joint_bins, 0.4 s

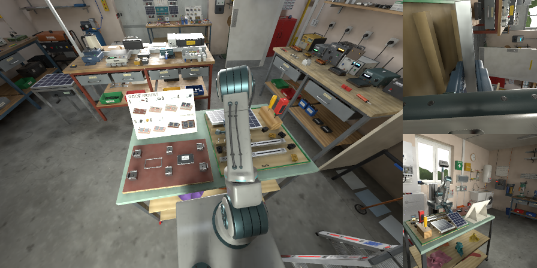R joints 2 44 -20 131 -22 -66 -74, 606 -124 110, 93 -1 -37, 37 0 93, 17. Torso joints 608. Base. Camera 0 137 736, 64 -11 -76, -17 -99 0

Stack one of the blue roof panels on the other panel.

145 131 123 135 118 84 126 0 128 128 128 128
